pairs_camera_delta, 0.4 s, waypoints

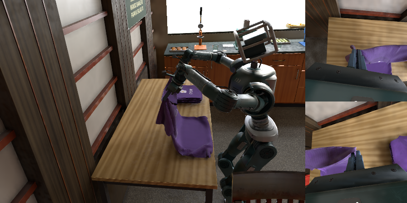R 157 -186 1825, -55 79 26, 5 -29 96, 3. L 71 -22 1356, -47 68 57, 36 -44 82, 4. Base. Camera 1811, -7 -88 -46

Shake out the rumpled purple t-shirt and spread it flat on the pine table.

R: position x=-54 y=+50 z=+36 rotation rx=+1.7 ry=+0.9 rz=-0.5 grip=-3 | L: position x=-53 y=+50 z=+38 rotation rx=-1.2 ry=-0.3 rz=-1.9 grip=-4
